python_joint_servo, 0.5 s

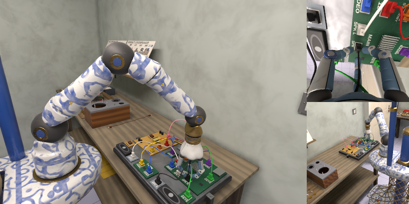R joints 39 40 9 94 -8 46 -7, 484 -275 91, 1 0 -100, 94 -35 1, 25, tips 0 -21 147, 18 10 147, -18 10 146. Torso joints 565. Base. Camera 17 -637 588, 57 75 -33, 80 -60 2
arm.servo_j([0.686, 0.704, 0.152, 1.635, -0.131, 0.804, -0.123])
arm.gripper.move(0.025)
arm.move_thumb(0.000, -0.021, 0.147)
arm.move_index(0.018, 0.010, 0.147)
arm.move_middle(-0.018, 0.010, 0.146)
torso.move(0.565)
base.move(0.000, 0.000, 0.000)

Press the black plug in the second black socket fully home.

arm.servo_j([0.691, 0.627, 0.160, 1.610, -0.114, 0.905, -0.136])
